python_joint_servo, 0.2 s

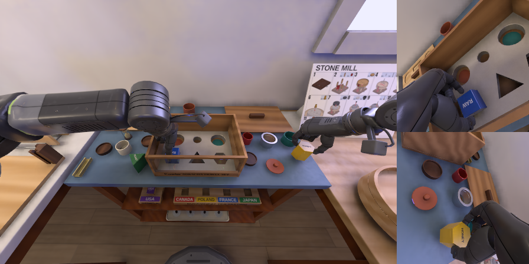R joints 102 82 -77 113 92 -69 -17, 481 -370 68, 3 -22 -98, 71 69 -13, 25, tips 15 20 124, 16 75 125, 6 44 67, -10 40 59, -21 40 53. L joints 115 33 -89 119 76 -94 83, 463 87 75, -21 8 -97, -98 -1 21, 32, tips 14 -15 124, 15 -79 125, 6 -43 74, -10 -40 66, -21 -39 59. Torso joints 137. Base. Head 0 32. Camera 203 -2 429, 69 0 -72, 0 -100 0
right.servo_j([1.775, 1.430, -1.348, 1.965, 1.608, -1.206, -0.293])
right.gripper.move(0.025)
right.move_thumb(0.015, 0.020, 0.124)
right.move_index(0.016, 0.075, 0.125)
right.move_middle(0.006, 0.044, 0.067)
right.move_ring(-0.010, 0.040, 0.059)
right.move_little(-0.021, 0.040, 0.053)
left.servo_j([2.000, 0.583, -1.549, 2.073, 1.328, -1.636, 1.443])
left.gripper.move(0.032)
left.move_thumb(0.014, -0.015, 0.124)
left.move_index(0.015, -0.079, 0.125)
left.move_middle(0.006, -0.043, 0.074)
left.move_ring(-0.010, -0.040, 0.066)
left.move_little(-0.021, -0.039, 0.059)
torso.move(0.137)
base.move(0.000, 0.000, 0.000)
head.move(-0.002, 0.561)

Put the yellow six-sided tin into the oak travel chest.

right.servo_j([1.923, 1.375, -1.359, 1.955, 1.668, -1.324, -0.257])
right.gripper.move(0.010)
right.move_thumb(0.016, 0.034, 0.121)
right.move_index(0.017, 0.060, 0.122)
right.move_middle(0.006, 0.044, 0.065)
right.move_ring(-0.010, 0.041, 0.057)
right.move_little(-0.021, 0.040, 0.052)
left.servo_j([2.075, 0.573, -1.488, 2.019, 1.423, -1.684, 1.384])
left.move_thumb(0.015, -0.014, 0.124)
left.move_ring(-0.010, -0.040, 0.065)
head.move(-0.003, 0.559)
